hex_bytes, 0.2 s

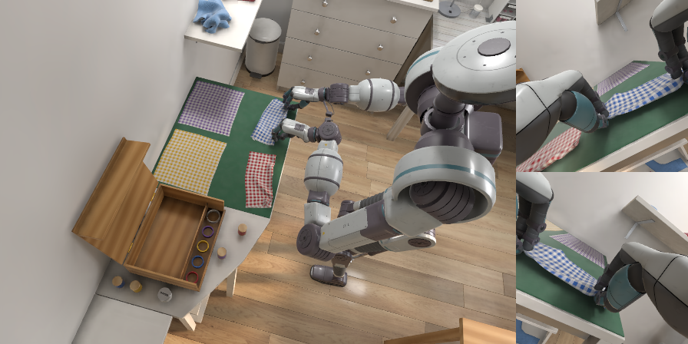R 249 1293 1085, -47 87 12, -84 -49 24, 0, tips 21 41 153, 30 59 154, 6 58 154. L 201 1293 909, -46 88 14, 85 48 -24, 0, tips 21 -49 154, 29 -66 155, 6 -59 154. Base. Camera 1328, 8 87 49, 100 -9 0

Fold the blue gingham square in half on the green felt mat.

800800800800800800F227F378E8178038DA81B7FF8C8817800800800800800800FD47FA8CF82080373A8267F973A823800800800
